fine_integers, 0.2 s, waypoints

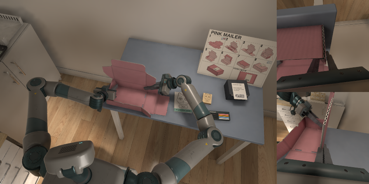R 678 -105 53, 0 83 -55, 100 -1 0, 2. L 651 107 38, 80 -5 -60, 0 100 -8, 27. Base. Camera -22 -260 1207, 49 15 -86, 24 -97 -3
67785,-10484,5262,-16335,-16196,-8702,235,65143,10692,3759,-440,22124,-929,2715,0,0,0

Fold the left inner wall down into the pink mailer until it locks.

67659,-10314,4566,-16277,-16331,-8669,0,65134,10976,3560,-321,22030,-463,2671,-7,-7,-3
